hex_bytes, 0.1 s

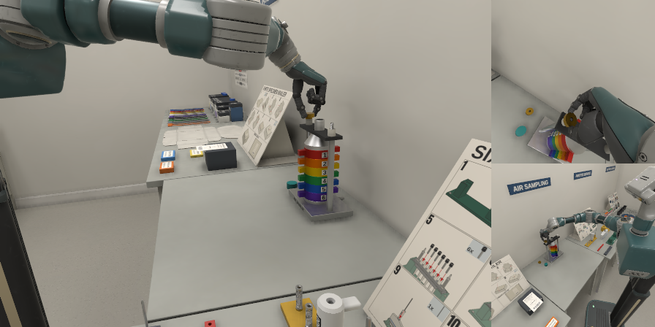R 163 147 866, 0 100 0, 98 0 19, 9, tips 5 30 123, 21 65 125, 7 45 71, -10 40 63, -22 40 57. Base. Camera 388, -2 31 95, 100 5 0

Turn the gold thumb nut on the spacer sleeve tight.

800800800800800800D5E7F97E580480A823800800800800800800800800800800800800800
